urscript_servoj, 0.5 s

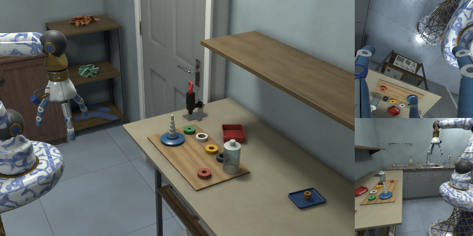R joints -25 -29 -55 105 -24 92 -118, 216 -251 340, 0 0 -100, 0 100 0, 142, tips 0 -82 147, 71 41 147, -71 41 147. Torso joints 581. Base. Camera 43 -1421 982, 37 79 -48, 90 -43 0
servoj([-0.4287, -0.5079, -0.9647, 1.8397, -0.4111, 1.6049, -2.0571])
rq_move(0)
set_thumb([0.000, -0.082, 0.147])
set_index([0.071, 0.041, 0.147])
set_middle([-0.071, 0.041, 0.147])
set_torso([0.581])
set_base([0.000, 0.000, 0.0000])

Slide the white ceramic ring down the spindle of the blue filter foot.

servoj([-0.4289, -0.5066, -0.9629, 1.8386, -0.4101, 1.6064, -2.0559])
set_base([0.082, -0.024, -0.0019])
